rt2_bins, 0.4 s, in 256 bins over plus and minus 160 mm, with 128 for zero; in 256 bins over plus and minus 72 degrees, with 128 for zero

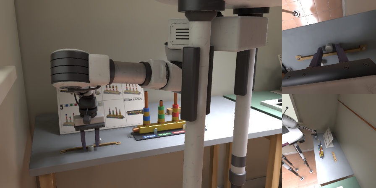R 600 108 844, 0 0 -100, 48 88 0, 40. Base. Camera -209 717 1292, 64 -73 -24, -75 -66 -2

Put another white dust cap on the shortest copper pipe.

0 128 128 127 128 128 128 255 128 128 128
